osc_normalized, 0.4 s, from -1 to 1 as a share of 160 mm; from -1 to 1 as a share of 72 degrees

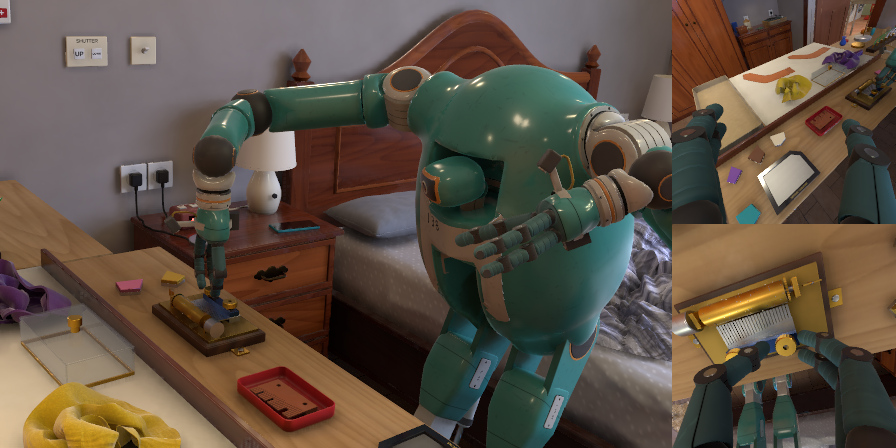R 489 -247 66, 1 1 -100, -25 -97 -1, 30, tips 0 -24 146, 12 23 147, -12 23 147. L 445 309 306, 76 -50 -41, -61 -78 -17, 126, tips 0 75 145, 12 -74 147, -12 -74 147. Base. Camera 1176 919 630, -61 -73 -31, -78 62 7

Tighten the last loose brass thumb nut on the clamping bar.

[-0.011, 0.003, 0.003, 0.002, -0.004, 0.712, 0.52, 0.000, 0.000, 0.000, 0.000, 0.000, 0.000, 0.000, 0.000, 0.000, 0.000, 0.000, 0.000, 0.000, 0.000, 0.000, -1.00, 0.000, 0.000, 0.000, 0.000, 0.000, 0.000, 0.000, 0.000, 0.000, 0.000, 0.000, 0.000]
